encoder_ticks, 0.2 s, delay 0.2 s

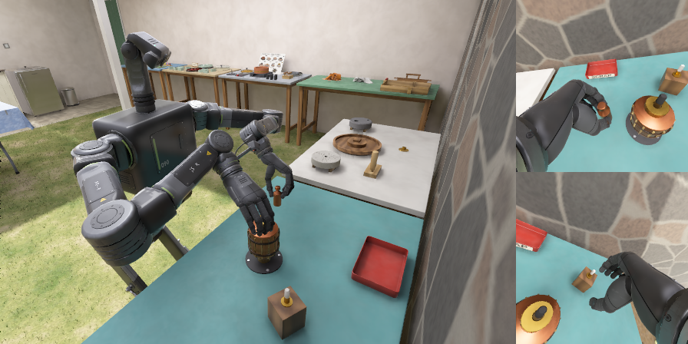R joints 87 34 -77 122 43 -114 99, 468 -139 238, 21 -7 -98, 87 -44 22, 58, tips 15 10 124, 21 83 125, 4 84 125, -12 84 122, -27 86 109. L joints 75 45 -74 130 45 -81 102, 434 75 185, 9 -42 -91, -98 -20 0, 21, tips 15 -28 124, 21 -65 125, 4 -64 125, -12 -59 122, -28 -61 109. Torso joints 331. Base. Camera 709 -621 688, -39 78 -49, 90 43 -2
3042,2433,1170,3434,2534,749,3174,58,15,10,124,21,83,125,4,84,125,-12,84,122,-27,86,109,2903,2560,1209,3525,2562,1122,3211,21,15,-28,124,21,-65,125,4,-64,125,-12,-59,122,-28,-61,109,331,0,0,2048

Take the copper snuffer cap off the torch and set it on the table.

3222,2288,1009,3309,2806,734,3476,58,15,10,124,21,84,126,4,84,125,-12,84,122,-27,86,109,2777,2676,1153,3504,2446,1315,3152,7,15,-35,123,21,-62,124,4,-61,124,-12,-59,122,-28,-61,109,331,0,0,2048
